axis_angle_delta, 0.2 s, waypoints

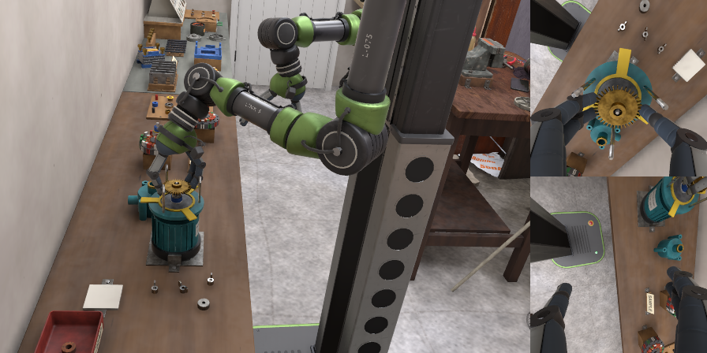R 152 -162 1040, 28 11 -95, 96 -4 28, 126, tips 0 -75 146, 12 74 147, -12 74 147. L 389 19 981, 0 0 -100, 87 50 0, 56, tips 0 37 145, 12 -37 146, -12 -37 146. Base. Camera 388 1026 1607, -17 -85 -51, -99 14 9

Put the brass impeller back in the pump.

right position: 0.0 0.0 0.0; index: 0.0 0.0 0.0; middle: 0.0 0.0 0.0
left position: 0.0 0.0 -0.2; gripper: 4.2; thumb: 0.0 -1.7 -0.4; index: 0.0 1.4 -0.3; middle: 0.0 1.5 -0.3
base: 0.0 0.0 0.0
